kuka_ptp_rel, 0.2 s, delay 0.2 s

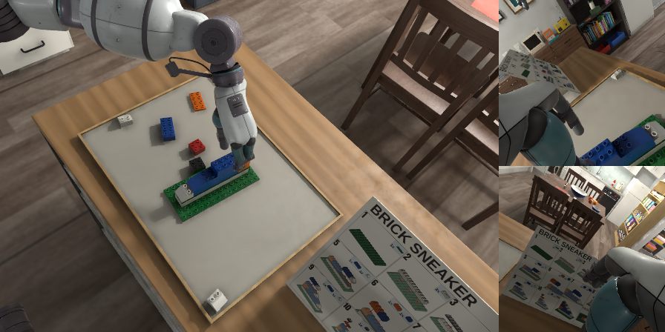R joints 121 67 -39 104 -102 105 -152, 671 -453 365, 0 0 -100, 100 0 0, 119, tips 21 -14 152, 30 130 154, 6 130 155. L joints 138 34 -96 82 130 -66 -53, 798 26 140, 0 -4 -100, 8 100 -4, 25, tips 21 -26 154, 23 -89 155, 9 -54 93. Torso joints 286. Base. Camera 505 -319 848, 37 36 -85, 82 -56 12

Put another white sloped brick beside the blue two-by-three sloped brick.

R: PTP_REL {A1 -0.71, A2 0.33, A3 -0.08, A4 0.23, A5 0.02, A6 -0.58, A7 0.02}
L: PTP_REL {A1 -1.71, A2 1.70, A3 0.93, A4 -0.61, A5 1.59, A6 -10.89, A7 -14.02}
L: GRIP(24.7)
SET_torso({t1 4.4})
